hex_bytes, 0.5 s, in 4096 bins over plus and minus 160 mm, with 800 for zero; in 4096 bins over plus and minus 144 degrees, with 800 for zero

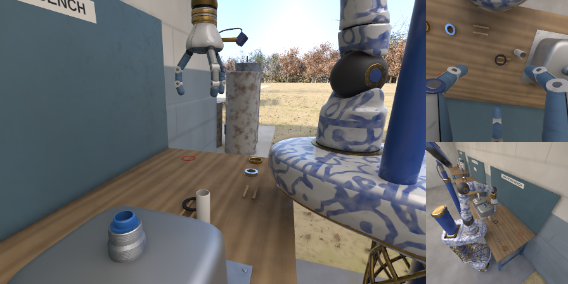R -20 23 579, 0 100 0, -63 0 -77, 110, tips 0 -65 147, 54 31 147, -54 31 147. Base. Camera 349, 0 27 96, 100 0 0

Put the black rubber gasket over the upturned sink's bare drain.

79F8ADDCE8037FF7836598008A98007B77D27FE8497D27FE800800800
